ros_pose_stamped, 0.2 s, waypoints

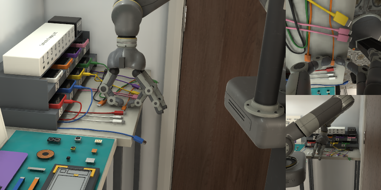R 272 432 856, -21 2 -98, -34 -94 6, 9, tips 0 -18 158, 30 109 168, 0 14 161, -30 107 170. Base. Camera -944 607 1415, 90 -17 -39, -17 -99 4
pose: {position: {x: 0.2721, y: 0.4325, z: 0.8564}, orientation: {x: 0.978, y: -0.177, z: -0.107, w: 0.009}}
gripper: {position: 0.0092}
thumb: {thumb_x: 0.0000, thumb_y: -0.0181, thumb_z: 0.1581}
index: {index_x: 0.0303, index_y: 0.1094, index_z: 0.1684}
middle: {middle_x: 0.0000, middle_y: 0.0144, middle_z: 0.1607}
ring: {ring_x: -0.0303, ring_y: 0.1072, ring_z: 0.1698}
base: {forward: 0.0000, left: 0.0000, turn_left: 0.000}

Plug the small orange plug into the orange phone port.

pose: {position: {x: 0.2715, y: 0.4325, z: 0.8563}, orientation: {x: 0.978, y: -0.177, z: -0.107, w: 0.009}}
gripper: {position: 0.0087}
thumb: {thumb_x: 0.0000, thumb_y: -0.0172, thumb_z: 0.1582}
index: {index_x: 0.0303, index_y: 0.1230, index_z: 0.1581}
middle: {middle_x: 0.0000, middle_y: 0.0139, middle_z: 0.1606}
ring: {ring_x: -0.0303, ring_y: 0.1219, ring_z: 0.1594}
base: {forward: 0.0001, left: 0.0000, turn_left: 0.000}
